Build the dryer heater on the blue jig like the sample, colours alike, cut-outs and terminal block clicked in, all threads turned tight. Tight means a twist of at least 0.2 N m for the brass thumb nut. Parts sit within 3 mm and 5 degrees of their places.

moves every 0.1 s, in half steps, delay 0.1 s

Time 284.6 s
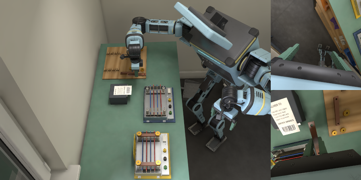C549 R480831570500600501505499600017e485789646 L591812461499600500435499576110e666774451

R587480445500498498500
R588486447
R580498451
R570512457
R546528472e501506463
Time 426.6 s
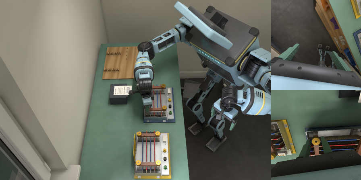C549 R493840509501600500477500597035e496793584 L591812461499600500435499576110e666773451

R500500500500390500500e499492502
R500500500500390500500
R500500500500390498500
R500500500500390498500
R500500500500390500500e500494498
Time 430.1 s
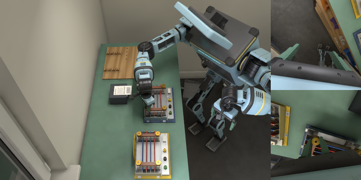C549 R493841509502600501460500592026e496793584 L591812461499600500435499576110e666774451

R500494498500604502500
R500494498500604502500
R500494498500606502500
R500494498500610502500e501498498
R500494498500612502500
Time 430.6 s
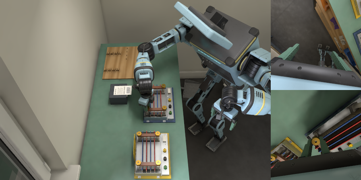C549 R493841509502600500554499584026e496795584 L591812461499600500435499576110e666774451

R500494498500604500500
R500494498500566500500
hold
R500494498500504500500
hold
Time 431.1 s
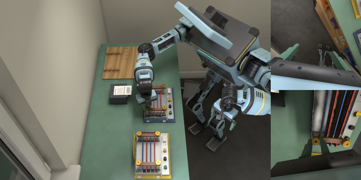C549 R493841509501600500596499529026e496796584 L591812461499600500435499576110e666773451

R500494498500496500510
R500494498500482500509
R500498500500462500500
R500502502500432500500e498492499
R500502502500404500500
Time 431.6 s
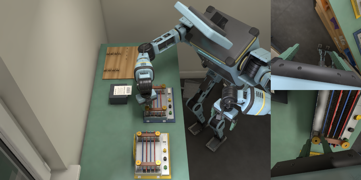C549 R493840508501600500591499542035e496795584 L591812461499600500435499576110e666773451

R500500500500392500500
R500500500500390500500
R500500500500390500500e498490500
R500500500500390500500
R500500500500390500500
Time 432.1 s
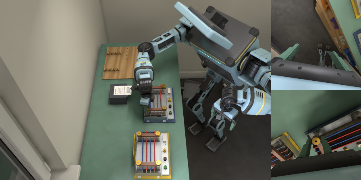C549 R493840508501600500518500598035e496794584 L591812461499600500435499576110e666774451

R500502500500390498500
R500502500500390498500e500494498
R500500500500390500500
R500500500500388500500
R500500500500388500500
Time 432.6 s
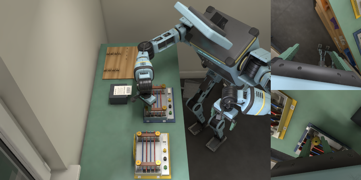C549 R493840508501600500425501566035e495793585 L591812461499600500435499576110e666774451

R500500500500390500500e500490498
R500500500500390500500
R498500500500390500500
R500502500500390498500
R500502500500390498500e500494498
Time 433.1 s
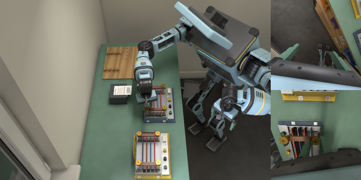C549 R493840508501600501405501470035e495792585 L591812461499600500435499576110e666774451

R500502500500390500500
R500500500498390500500
R500500500500388500500
R500500500500388500500e500494500
R502500500500394500500
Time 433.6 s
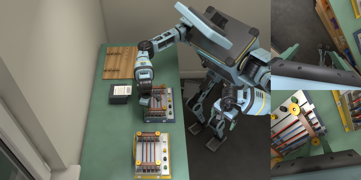C549 R493841509501600501477501403035e495791585 L591812461499600500435499576110e666774451

R500500500500420500500
R500500500500450498465
R500500500500490500500
R500500500500526500500
R500500500500562500500e500496498
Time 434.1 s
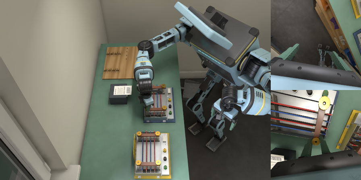C549 R493841509501600501535500406026e495791585 L591812461499600500435499576110e666774451

R500500500500590500500
R500498500500602502500
R500498500500604502500
R500498498500604500500e500502502
R500498498500604500500
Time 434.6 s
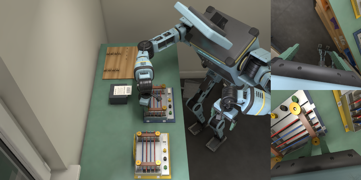C549 R493841509501600500459501409026e495791585 L591812461499600500435499576110e666774451

R500498498500604500500
R500498498500604500500e500498500
R500498498500604500500
R500498498500604500500
R500496498500604500500
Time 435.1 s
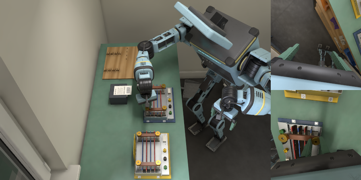C549 R493841509501600500402501482026e495792585 L591812461499600500435499576110e666774451

R500496498500604502500e501498498
R500496498500604502500
R500496498500604500500
R500496498500604500500e500498500
R500496498500604502500
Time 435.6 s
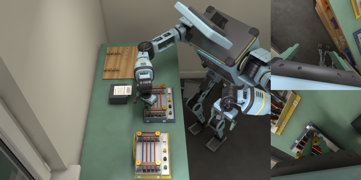C549 R493841509502600501429501571026e495793585 L591812461499600500435499576110e666774451

R500496498500604502500
R500494498500602502500
R500494498500602502500e500498502
R500494498500604502500
R500494498500608502500
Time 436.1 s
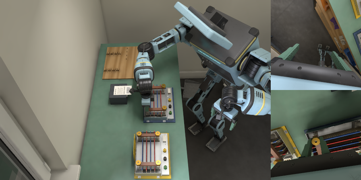C549 R493841509502600501517499599026e495794585 L591812461499600500435499576110e666774451

R500494498500610502500
R500494498500612502500e501500498
R500494498500604500500
R500494498500566500500
hold
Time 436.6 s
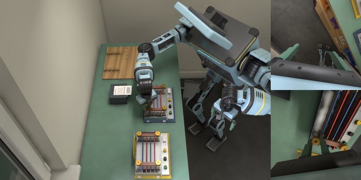C549 R493841509501600501592499539026e496795584 L591812461499600500435499576110e666774451

hold
hold
R500494498500484500510
R500494500500462500509
R500496500500430500500e499490502
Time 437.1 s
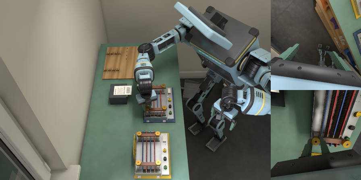C549 R493841508501600501595499533031e496796584 L591812461499600500435499576110e666774451

R500502500500404500500
R500502500500392498500
R500502502500390498500
R500502500500388500500e499492502
R500500500500388500500
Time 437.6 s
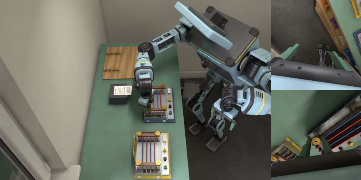C549 R493840509501600500538499592035e496794584 L591812461499600500435499576110e666774451

R500500500500390500500
R500502500500390498500
R500502500500390498500e499490502
R500500500500390500500
R500498500500388500500
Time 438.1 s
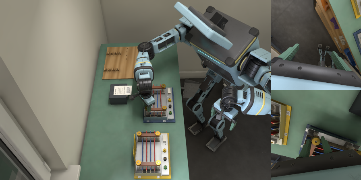C549 R493841508502600500440501580035e495793585 L591812461499600500435499576110e666774451

R500500500500388500500
R500502500500390500500
R500502500500390500500e499494504
R500500500500390500500
R500498500500390500500
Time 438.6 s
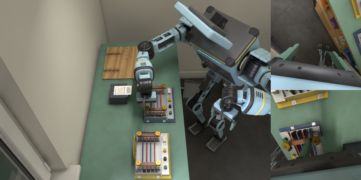C549 R493841508501600501401501490035e495792585 L591812461499600500435499576110e666774451

R500500500500390498500
R500502500500390498500e499494502
R500502500500390500500
R500500500500388500500
R500500500500388500500
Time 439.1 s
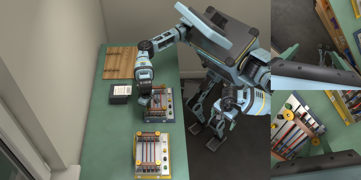C549 R493841508501600500457501410035e495791585 L591812461499600500435499576110e666774451

R500500500500394500500e499492504
R500500500500418498500
R498500500500450498465
R500500500500490500500
R500500500500526500500
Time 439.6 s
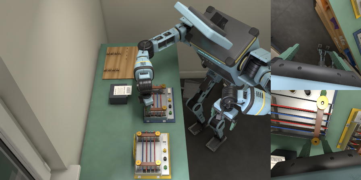C549 R493841509502600501536500407029e495790585 L591812461499600500435499576110e666774451

R500498500500564500500
R500498500500590502500
R500498500500602502500e500498500
R500498500500604502500
R500498498500604500500
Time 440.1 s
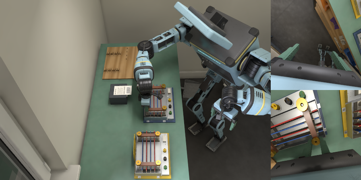C549 R493841509501600500477501403026e495791585 L591812461499600500435499576110e666774451

R501498498500604500500
R501498498500604500500e501498496
R500496498500602500500
R500496498500604500500
R500496498500604500500
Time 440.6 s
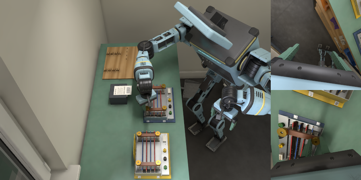C549 R493841509501600500407501463026e495792585 L591812461499600500435499576110e666774451

R500496498500604500500e501498496
R500496498500604500500
R500496498500604500500
R500496498500604502500e501498498
R500494498500604502500
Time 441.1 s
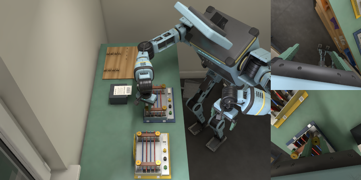C549 R493841509502600500417501555026e495793585 L591812461499600500435499576110e666774451

R500494498500604502500
R500494498500604502500
R500494498500604502500e501500498
R500494498500604502500
R498494499500604502500e501496496
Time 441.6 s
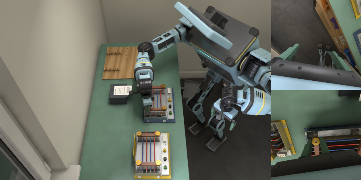C549 R493841509502600501498499600026e496794585 L591812461499600500435499576110e666774451

R498494499500606502500
R498494499500610500500
R500494498500612500500e501500498
R500494498500604502500
R500494500500566502500
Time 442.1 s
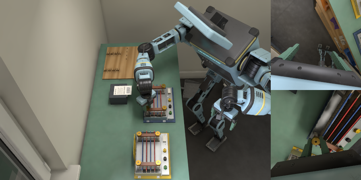C549 R493841509502600500583498555026e496795584 L591812461499600500435499576110e666774451

hold
R500494500500504500500
hold
R500494500500498500510
R500494500500482500509
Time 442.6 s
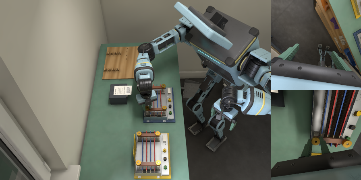C549 R493841509501600501596499529026e496796584 L591812461499600500435499576110e666774451

R500494500500462500500
R500502500500432500500
R500502500500406500500e498492500
R500502500500392500500
R500500500500390498500
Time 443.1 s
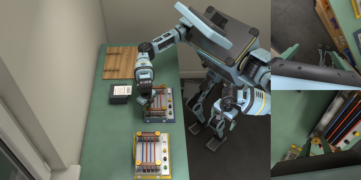C549 R493840508501600500564499577035e496794584 L591812461499600500435499576110e666774451

R500502502500390498500
R500502502500390500500e498492500
R500502500500388500500
R500500498500388500500
R500502500500390500500
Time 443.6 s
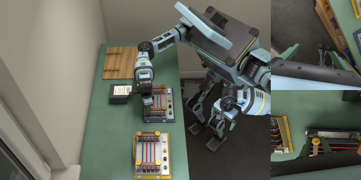C549 R493841508501600500467500594035e495793585 L591812461499600500435499576110e666774451

R500500500500390500500e500492498
R500500500500390500500
R500500500500390500500
R500500500500390500500
R500500500500390498500e500492498
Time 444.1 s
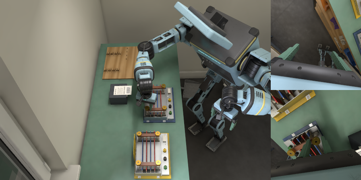C549 R493841508501600500402501521035e495792585 L591812461499600500435499576110e666774451

R500500500500388498500
R498500500500388500500
R500502500500390500500
R502502500500390500500e500494500
R500500500500390500500
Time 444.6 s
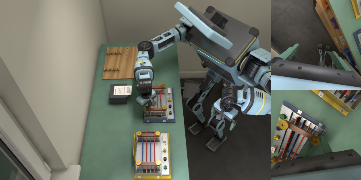C549 R493841508501600501432501427035e495792585 L591812461499600500435499576110e666774451

R500498500500390500500
R500500500500390498500
R500502500500394498500e499498504
R500502500500418500500
R500500500500450500465
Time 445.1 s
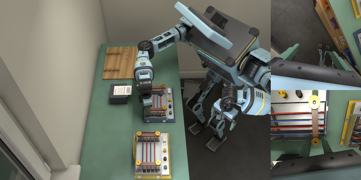C549 R493841508502600501524500403035e495791585 L591812461499600500435499576110e666774451

R500498500500490500500
R500500500500526500500
R500500500498562500500e497498505
R500500500498590500500
R500498500500602500500
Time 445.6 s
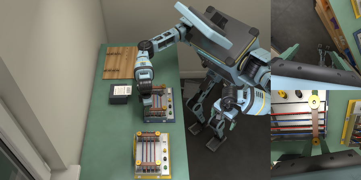C549 R493841509501600500506500400026e495791585 L591812461499600500435499576110e666774451

R500498500500604500500
R500498498500604500500e500498500
R500498498500604502500
R500498498502604501500
R500498498500604500500
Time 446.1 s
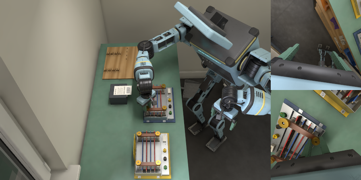C549 R493841509501600500421501438026e495791585 L591812461499600500435499576110e666774451

R500498498500604500500e500500502
R500496498500604500500
R500496498500604500500
R500496498500604500500e500498500
R500496498500604500500
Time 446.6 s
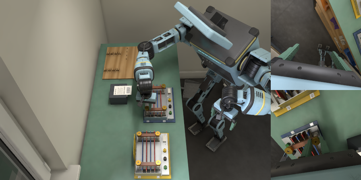C549 R493841509501600501404501530026e495793585 L591812461499600500435499576110e666774451

R500496498500602502500
R500496498500602502500
R500496498500604502500e500496502
R500494498500604502500
R500494498500604502500
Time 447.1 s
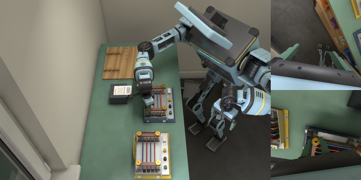C549 R493841509502600500470500595026e495793585 L591812461499600500435499576110e666774451

R500494498500604502500
R500494498500604502500
R500494498500608502500e501498498
R500494498500610502500
R500494498500610500500
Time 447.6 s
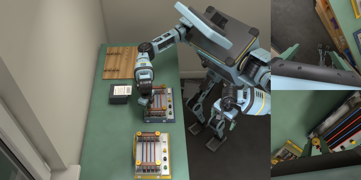C549 R493841509501600500563499578026e496795585 L591812461499600500435499576110e666774451

R500494498500604500500e501500498
R500494498500566500500
R500494498500524500500
hold
R500494500500500500500
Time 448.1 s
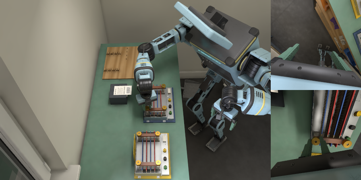C549 R493841509501600500596499529026e496795584 L591812461499600500435499576110e666774451

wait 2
R500494498500482500510
R500494498500462500509
R500498500500430500500
R500502502500404500500
R500502502500392500500e497490503
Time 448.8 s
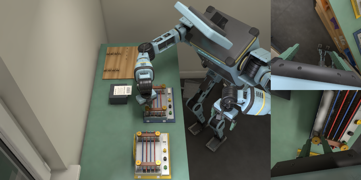C549 R493840508501600500584499555035e496795584 L592812461499600500435499576110e666774451

R500502500500390500500
R500500500500390500500
R500502500500390498500
R500502500500388498500
R500502500500388500500e500492498
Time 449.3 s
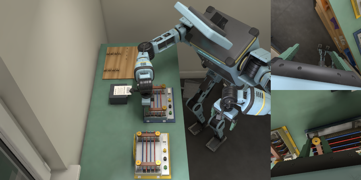C549 R493841508501600500498500600035e495794585 L592812461499600500435499576110e666774451

R500500500500390500500
R500500500500390500500
R500500500500390500500
R500500500500388500500e500492500
R500500500500388500500
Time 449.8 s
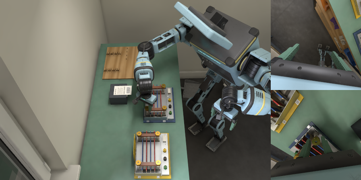C549 R493841508501600500413501549035e495793585 L591812461499600500435499576110e666774451

R500500500500390500500
R500502502500390500500
R500500500500390500500e499492502
R500500500500390500500
R500500500500390498500
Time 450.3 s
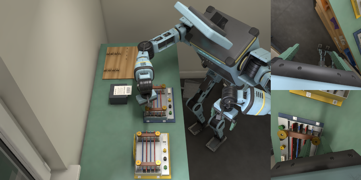C549 R493841509501600500413501451035e495792585 L591812461499600500435499576110e666774451

R500502500500388498500
R498502500500388500500e500494500
R500500500500390500500
R500500500500394500500
R500502500500418500500
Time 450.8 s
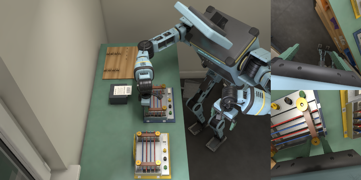C549 R493841509501600501498501400035e495791585 L591812461499600500435499576110e666773451

R500500500500450500465
R500500500500490500500
R500500500500526500500
R500500500500562500500e499494502
R500500500500590500500
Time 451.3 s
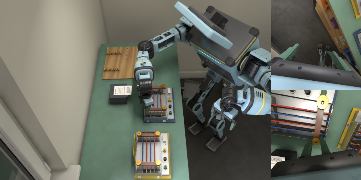C549 R493841509501600501529500404026e495791585 L591812461499600500435499576110e666773451

R502500500500602500500
R502498500500604500500
R501498498500604502500e501500498
R500498498500604502500
R500498498500604500500
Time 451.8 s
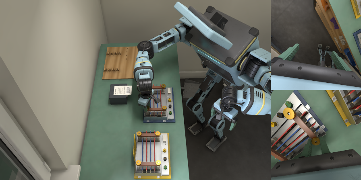C549 R493841509501600501443501418026e495791585 L591812461499600500435499576110e666774451

R500498498500604500500e500498500
R500498498500604500500
R500498498500604500500
R500496498500604502500
R500496498500604502500e501498498
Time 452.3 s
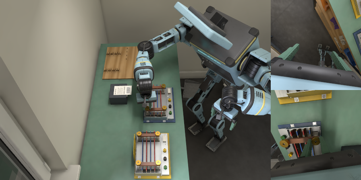C549 R493841509502600500400502500026e495792585 L591812461499600500435499576110e666774451

R500496498500604502500
R500496498500604502500
R500496498500604502500e501500498
R500496498500604502500
R500496498500602502500
